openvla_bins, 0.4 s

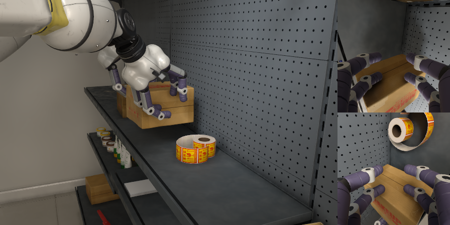R 3 -38 1100, 44 58 69, -69 70 -15, 52, tips 29 -39 234, 29 39 234, -29 39 235, -29 -37 235. L -109 -103 1328, 59 77 24, 74 -64 19, 61, tips 29 43 234, 29 -43 234, -29 -44 234, -29 42 234. Camera 425, 0 -97 -26

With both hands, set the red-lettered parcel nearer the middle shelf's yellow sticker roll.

134 131 113 128 128 128 65 128 128 128 128 128 128 128 127 127 128 126 127 134 132 114 128 128 128 78 128 128 128 128 128 128 128 128 128 128 129 128
